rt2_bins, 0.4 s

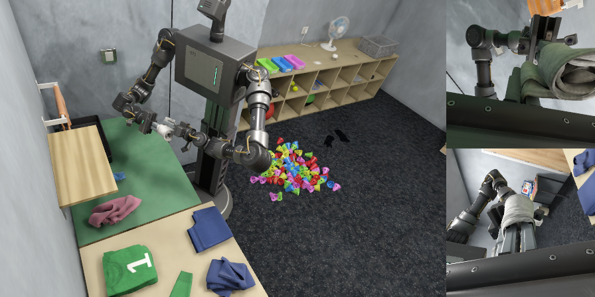R 390 -11 1150, 0 100 0, 44 0 -90, 4. L 341 -29 1163, 4 -100 -5, 83 0 55, 4. Base. Camera 1132 701 2058, -65 -33 -69, -57 81 15

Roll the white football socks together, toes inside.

0 128 128 128 128 104 128 255 127 128 115 125 135 126 211 128 128 128
